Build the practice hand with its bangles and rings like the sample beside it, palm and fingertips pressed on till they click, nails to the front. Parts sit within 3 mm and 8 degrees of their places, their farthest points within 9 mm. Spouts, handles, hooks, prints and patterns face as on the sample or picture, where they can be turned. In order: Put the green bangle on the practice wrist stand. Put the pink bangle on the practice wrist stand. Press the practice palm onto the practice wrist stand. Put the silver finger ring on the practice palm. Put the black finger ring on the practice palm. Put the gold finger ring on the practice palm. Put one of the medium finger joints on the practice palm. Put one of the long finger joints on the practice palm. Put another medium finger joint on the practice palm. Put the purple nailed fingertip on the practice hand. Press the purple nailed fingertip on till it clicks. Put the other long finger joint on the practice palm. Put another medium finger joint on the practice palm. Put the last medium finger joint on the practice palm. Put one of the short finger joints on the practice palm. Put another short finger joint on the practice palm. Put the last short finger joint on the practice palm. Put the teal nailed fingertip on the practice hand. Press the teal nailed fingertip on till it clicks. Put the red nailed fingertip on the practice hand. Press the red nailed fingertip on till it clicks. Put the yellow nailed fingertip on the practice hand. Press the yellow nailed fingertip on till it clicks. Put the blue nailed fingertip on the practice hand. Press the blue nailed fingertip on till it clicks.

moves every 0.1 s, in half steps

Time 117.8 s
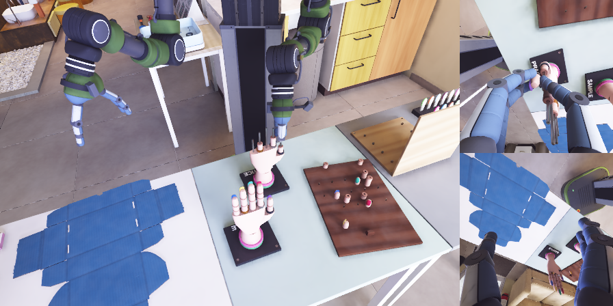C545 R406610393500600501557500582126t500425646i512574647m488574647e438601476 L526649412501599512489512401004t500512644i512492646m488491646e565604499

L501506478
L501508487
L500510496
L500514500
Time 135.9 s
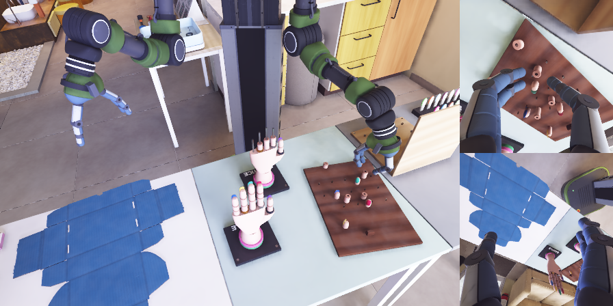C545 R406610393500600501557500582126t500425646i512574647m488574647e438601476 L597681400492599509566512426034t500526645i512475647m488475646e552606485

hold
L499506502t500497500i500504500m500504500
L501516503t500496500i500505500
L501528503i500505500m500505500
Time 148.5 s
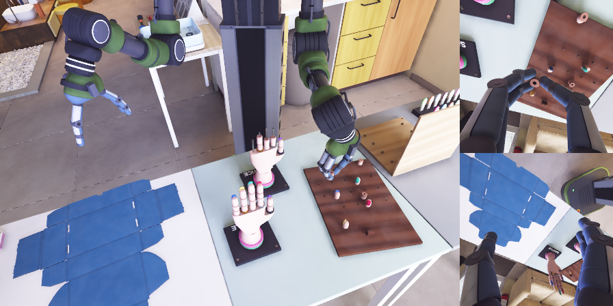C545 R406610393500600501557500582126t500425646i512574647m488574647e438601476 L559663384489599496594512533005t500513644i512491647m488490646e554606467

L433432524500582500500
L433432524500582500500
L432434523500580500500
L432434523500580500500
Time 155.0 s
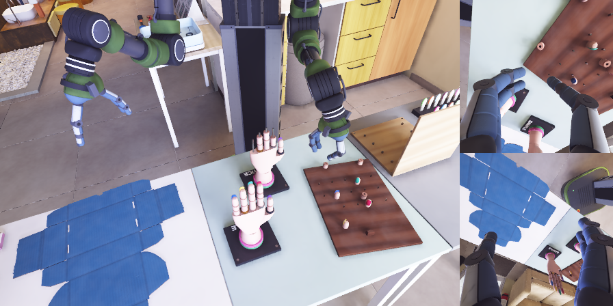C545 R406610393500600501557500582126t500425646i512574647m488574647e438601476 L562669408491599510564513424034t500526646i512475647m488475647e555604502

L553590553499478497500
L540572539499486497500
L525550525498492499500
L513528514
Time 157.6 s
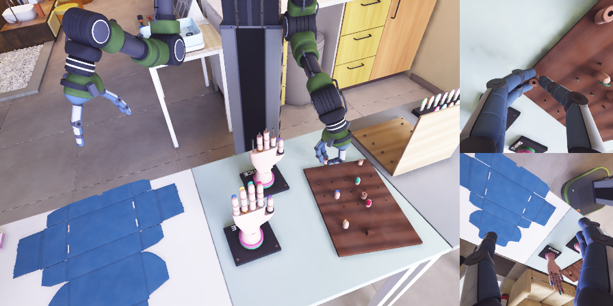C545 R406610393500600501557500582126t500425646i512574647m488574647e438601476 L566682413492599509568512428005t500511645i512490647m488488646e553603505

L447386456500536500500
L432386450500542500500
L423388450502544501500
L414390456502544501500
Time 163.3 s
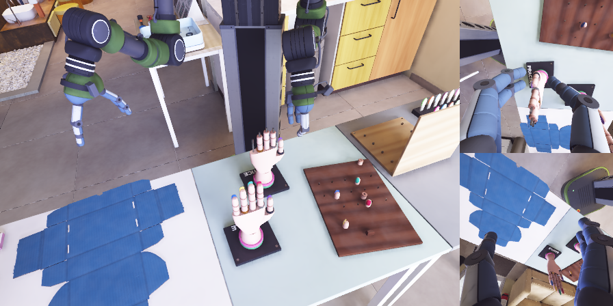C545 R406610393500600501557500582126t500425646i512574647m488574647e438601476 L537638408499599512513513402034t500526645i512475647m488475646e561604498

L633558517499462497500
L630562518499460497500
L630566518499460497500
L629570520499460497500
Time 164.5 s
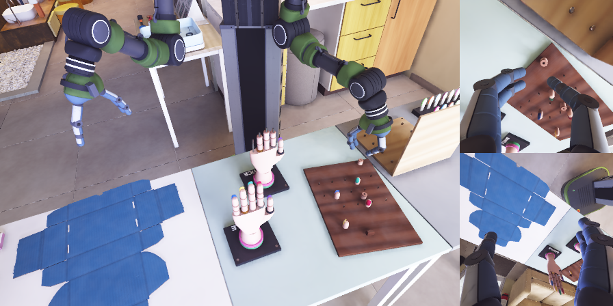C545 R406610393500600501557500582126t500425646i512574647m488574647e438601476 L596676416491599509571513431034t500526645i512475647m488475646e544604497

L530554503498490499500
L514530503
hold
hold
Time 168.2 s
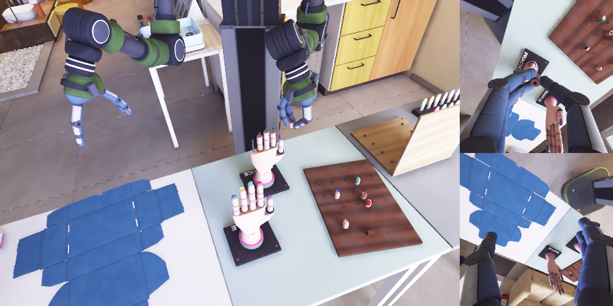C545 R406610393500600501557500582126t500425646i512574647m488574647e438601476 L531632407493599509564511424005t500513645i512492647m488490646e559606487

L365464486501506503500
L367478487502506501500
L383506487500506500500
L406530491
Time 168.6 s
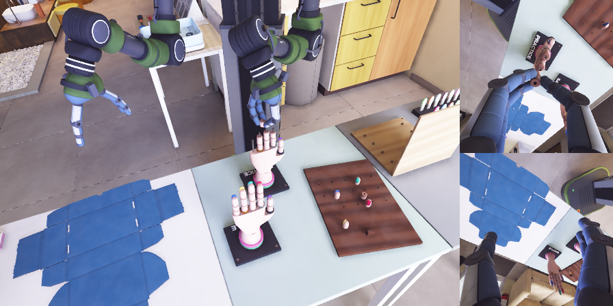C545 R406610393500600501557500582126t500425646i512574647m488574647e438601476 L509628404494599510561512422005t500513645i512492647m488490646e551606474

L438546495499504502500
L466548499
L487534499
L497520501
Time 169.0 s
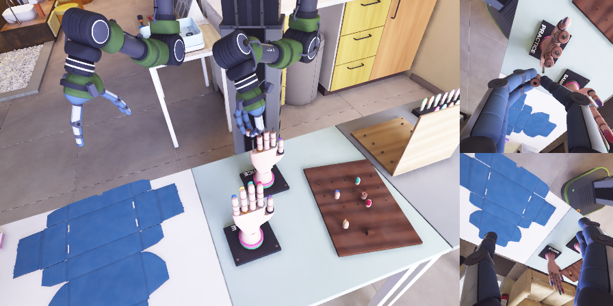C545 R406610393500600501557500582126t500425646i512574647m488574647e438601476 L501635403493599510560512421005t500513645i512492647m488490646e549606473

hold
hold
hold
hold
L506498501
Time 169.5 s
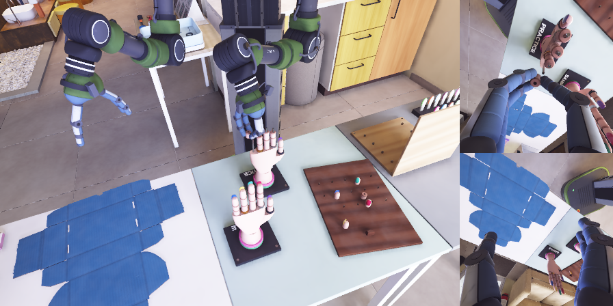C545 R406610393500600501557500582126t500425646i512574647m488574647e438601476 L501636403493599510560512421005t500513645i512492647m488490646e549606473

L511500497
L515502494
L515504494i500509496
L513506498
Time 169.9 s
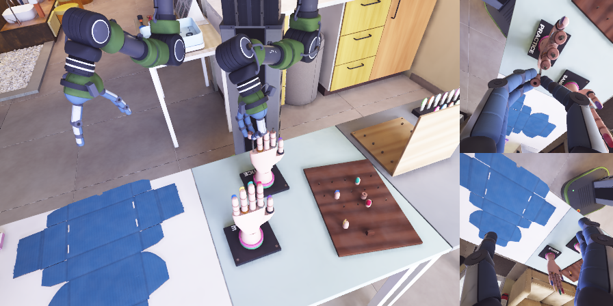C545 R406610393500600501557500582126t500425646i512574647m488574647e438601476 L503636402493599510560512421005t500513645i512492647m488490646e550606473

L508508498
L504510500
L503512502
L503510502
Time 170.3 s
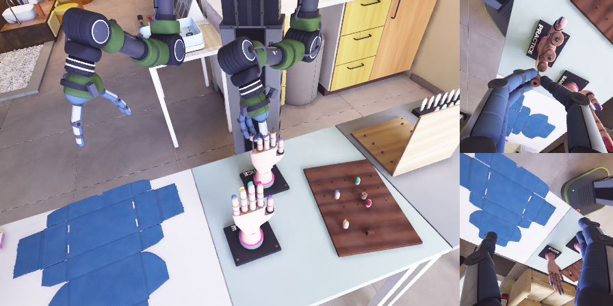C545 R406610393500600501557500582126t500425646i512574647m488574647e438601476 L504638402493599510560512421005t500513645i512492646m488490646e550606474

hold
hold
hold
L501500503
hold
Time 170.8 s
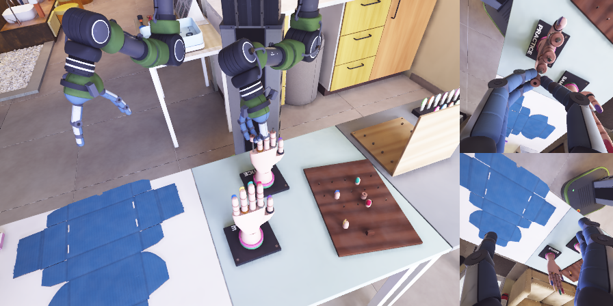C545 R406610393500600501557500582126t500425646i512574647m488574647e438601476 L504639402493599510560512421005t500513645i512492646m488490646e550606474

L501506503t500493497i500507497m500507497
L501516503t500494498i500506497m500506497
L501534503t500495499i500505498m500505498
L501550503t500495499
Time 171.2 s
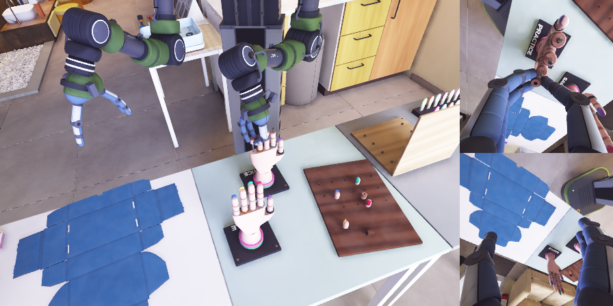C545 R406610393500600501557500582126t500425646i512574647m488574647e438601476 L504642402493599510560512421006t500514645i512493646m488490646e551606475

L502558501t500495499i500504499m500504499
L502552501t500495498m500503499
L502538501t500496498i500504498
hold
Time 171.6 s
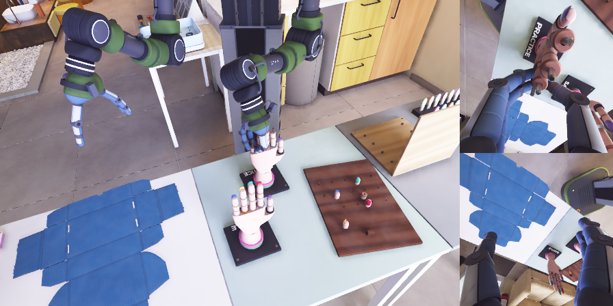C545 R406610393500600501557500582126t500425646i512574647m488574647e438601476 L504650402493599510560512421006t500514645i512492647m488490647e552606476

L501510503
hold
hold
Li500503499
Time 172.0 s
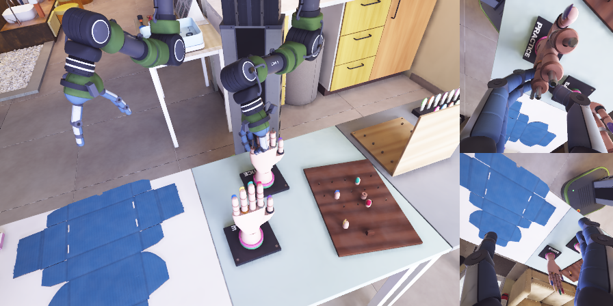C545 R406610393500600501557500582126t500425646i512574647m488574647e438601476 L504651402493599510560512421006t500514645i512492646m488490646e552606476

Lt500497499m500502499
Lt500499500i500501500m500501500
L502500501t500501500i500499500m500499500
Lt500502500i500498500m500498500
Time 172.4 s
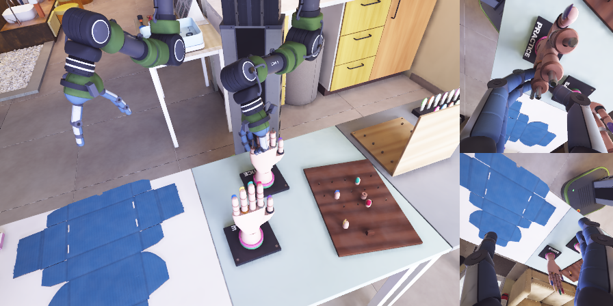C545 R406610393500600501557500582126t500425646i512574647m488574647e438601476 L504651402493599510560512421008t500515645i512491647m488489647e552606476

L502498501t500504500i500497500m500497500
L501484503t500505500i500496500m500495500
L501462503t500511500i500485500m500487500
L502434501t500508500
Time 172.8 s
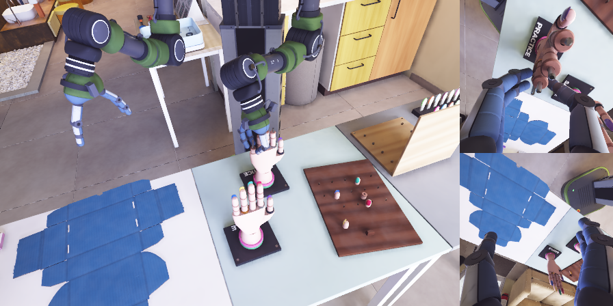C545 R406610393500600501557500582126t500425646i512574647m488574647e438601476 L504648402493599510560512421025t500523645i512482647m488480647e552606476

L503412499m500492500
L515404490500496500500
L530410480500490500500
L557436461500482500500
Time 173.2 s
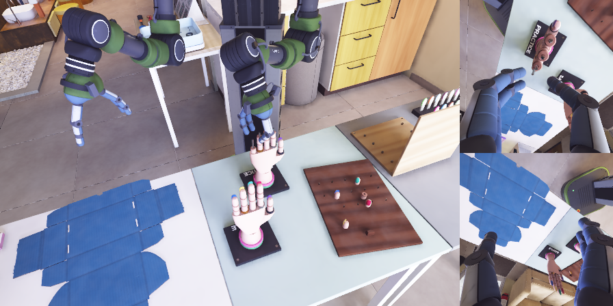C545 R406610393500600501557500582126t500425646i512574647m488574647e438601476 L506634400492599509562512422034t500526645i512475647m488475647e550606473

L580464444501476498500
L599496434501472498500
L611520434500470500500
L615540439500468500500
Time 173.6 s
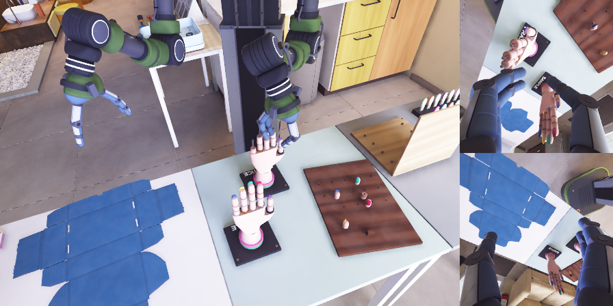C545 R406610393500600501557500582126t500425646i512574647m488574647e438601476 L522633389491599509573512433034t500526645i512475647m488475647e549606469

L617550444500468500500
L617558451498468499500
L618564458498466499500
L617570467498466499500
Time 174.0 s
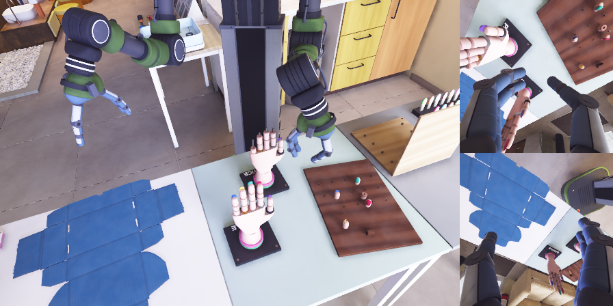C545 R406610393500600501557500582126t500425646i512574647m488574647e438601476 L538641382489599507583513446034t500526645i512475647m488475647e552606468

L617574476499466497500
L617576483499468497500
L616578490499468497500
L615580496498468499500
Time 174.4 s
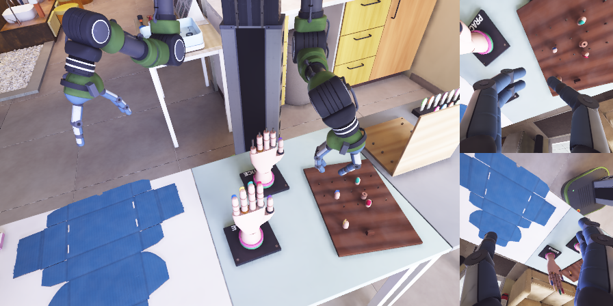C545 R406610393500600501557500582126t500425646i512574647m488574647e438601476 L560655378489599505592513464034t500526645i512475647m488475647e554606468

L614582502498466499500
L612584506498466499500
L609584511498468499500
L602584514498472499500
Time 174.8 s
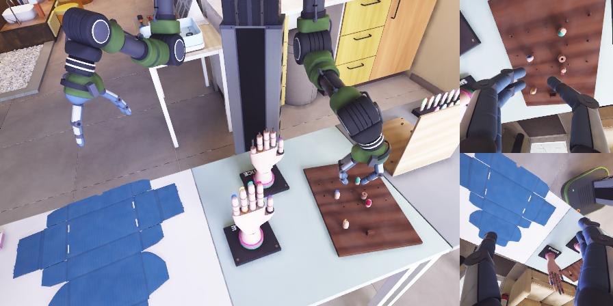C545 R406610393500600501557500582126t500425646i512574647m488574647e438601476 L578669378487599503597513482034t500526645i512475647m488475647e556606466

L591580514501476498500
L571568512501482498500
L548554509
L526534508
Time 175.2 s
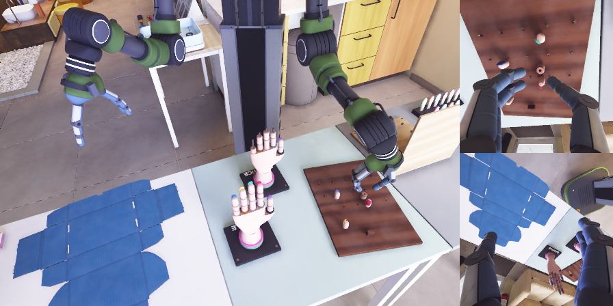C545 R406610393500600501557500582126t500425646i512574647m488574647e438601476 L589680380487599502599513491034t500526645i512475647m488475647e558605463

hold
hold
hold
hold
L501510503498502499500t500495500i500505500m500505500
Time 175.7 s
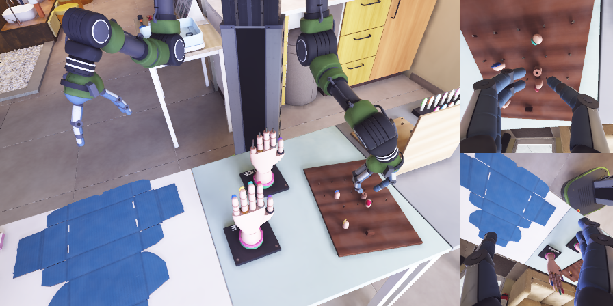C545 R406610393500600501557500582126t500425646i512574647m488574647e438601476 L590681380488599502599512491034t500526645i512475647m488475647e559605463

L501522503498504499500
L501536503t500495500i500505500m500505500
L499544502500504500500t500495500i500505500m500505500
L499540502500504500500t500495500i500505500m500505500
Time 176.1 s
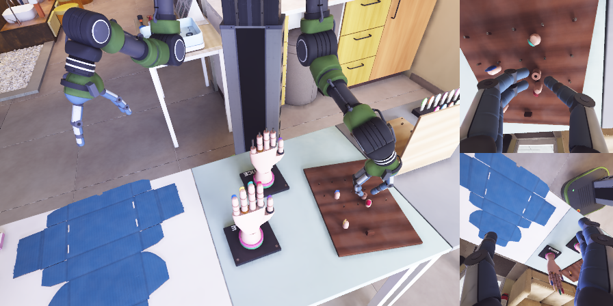C545 R406610393500600501557500582126t500425646i512574647m488574647e438601476 L590686380488599502599512489023t500520645i512481647m488481647e559605462

L499532502t500495500i500505500m500505500
Lt500495500i500505500m500505500
L501508503t500495500i500505500m500505500
Lt500495500i500505500m500505500
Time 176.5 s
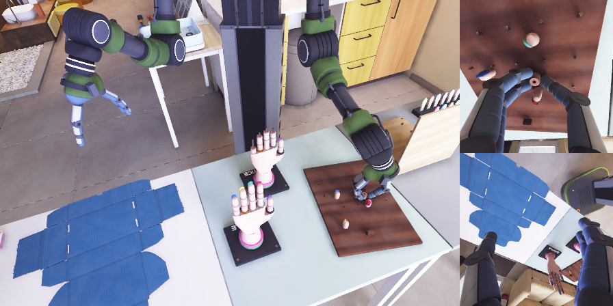C545 R406610392500600501557500582126t500425646i512574647m488574647e438601476 L590690380488599502599512488011t500514646i512486647m488486647e559605461

Lt500499500i500505500m500506500
Lt500498499i500502499m500503499
L499498502t500493497i500504498m500505498
L499486502t500489495i500506497m500507496
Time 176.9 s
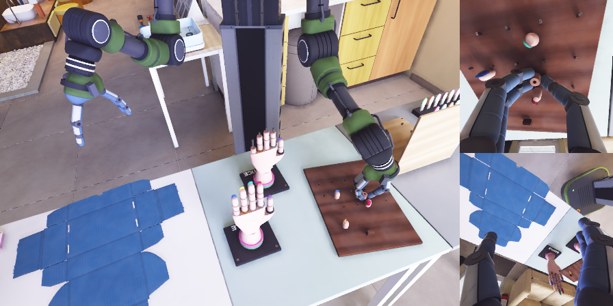C545 R406610393500600501557500582126t500425646i512574647m488574647e438601476 L590690380488599502599512488008t500514645i512489647m488488647e559605461

L496468503t500489495i500507497
L482448499499502502500i500508497m500508497
L462434495499506502500
L434424490500514500500
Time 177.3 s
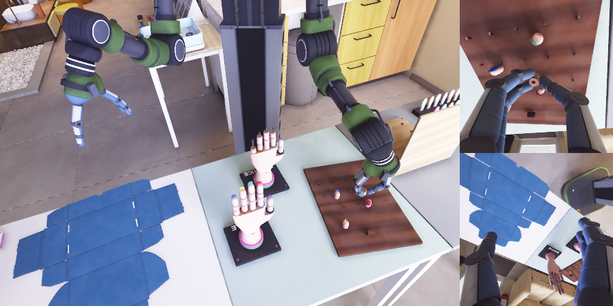C545 R406610393500600501557500582126t500425646i512574647m488574647e438601476 L587684380488599502598512487006t500511644i512489646m488489647e558605463

L413418488500522500500t500491497m500509497
L396416489500528500500
L389414490500530500500
L384416494500532500500
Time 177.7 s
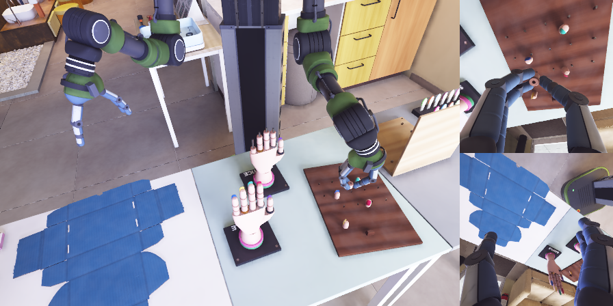C545 R406610393500600501557500582126t500425646i512574647m488574647e438601476 L572671378489599503596511474006t500512645i512489646m488489647e556606467

L384418499499532502500
L382420505501532503500
L383420512501532503500
L382422518502532501500
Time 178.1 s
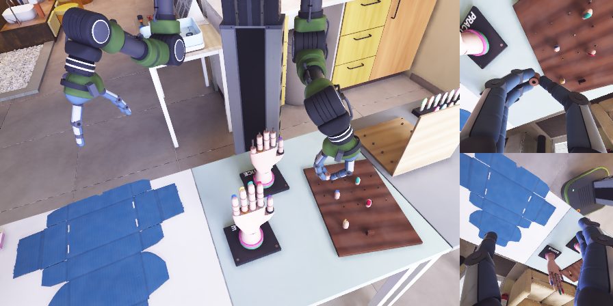C545 R406610393500600501557500582126t500425646i512574647m488574647e438601476 L556659377490599505591511459006t500512645i512489646m488489647e553606468

L383424524500534500500
L382426530499532502500
L383428537501532503500
L384430547501532503500
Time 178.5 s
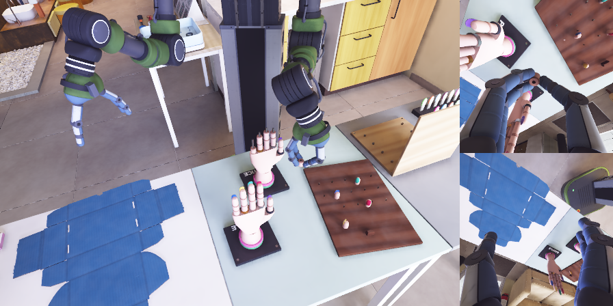C545 R406610393500600501557500582126t500425646i512574647m488574647e438601476 L534646382491599507580511442006t500512645i512489646m488489647e551606469

L385434553502534501500
L386440560502532501500
L387448565502532501500
L394462566501528503500
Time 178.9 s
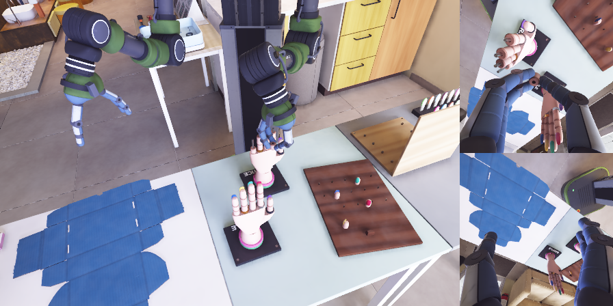C545 R406610393500600501557500582126t500425646i512574647m488574647e438601476 L515636390492599509568512428006t500512645i512489646m488489647e549606469

L406478564501524503500
L430500550
L455516534500508500500
L478518519
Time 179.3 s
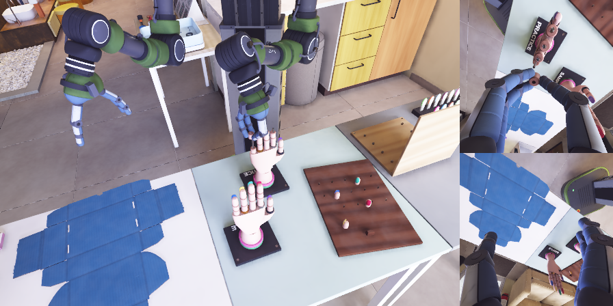C545 R406610393500600501557500582126t500425646i512574647m488574647e438601476 L502634399493599509561512421006t500512645i512489646m488489647e547606470

hold
hold
L501502503501500503500
hold
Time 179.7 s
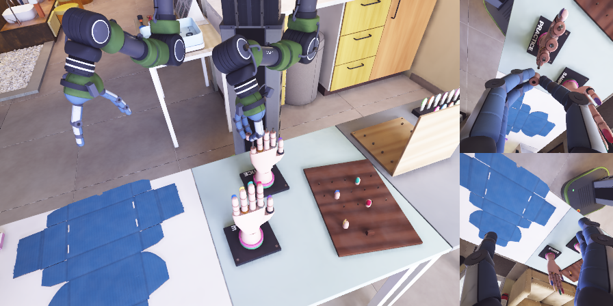C545 R406610393500600501557500582126t500425646i512574647m488574647e438601476 L501636400493599510560512421006t500512645i512489646m488489647e548606471

hold
hold
L507500504
L511500504
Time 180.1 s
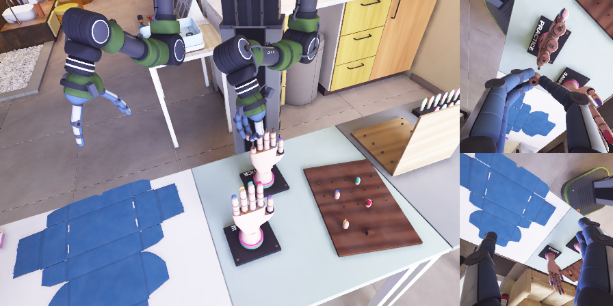C545 R406610393500600501557500582126t500425646i512574647m488574647e438601476 L501636400492599510560513421006t500512645i512489646m488489647e548606471

L517502507
L518504508
L514506508
L509508505
